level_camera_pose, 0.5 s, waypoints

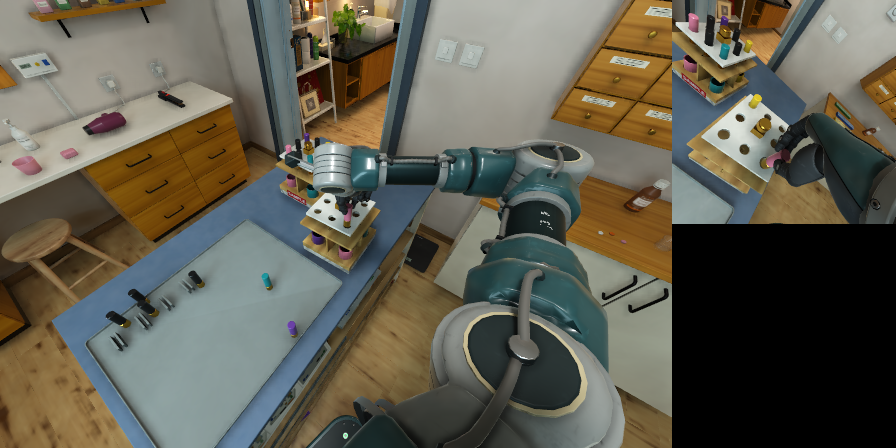R 35 461 453, 0 100 1, 47 -1 88, 11, tips 14 34 124, 23 58 125, 6 62 125, -10 43 56, -22 42 51. Base. Head -39 48. Camera 713, 1 76 65, 100 -2 0
R509615363500600501547499588011t500500500i500500500m500500500r500500500l500500500 B500500500 E500500

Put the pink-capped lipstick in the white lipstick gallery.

R509619363502600504547496588000t501517494i499493497m500489495
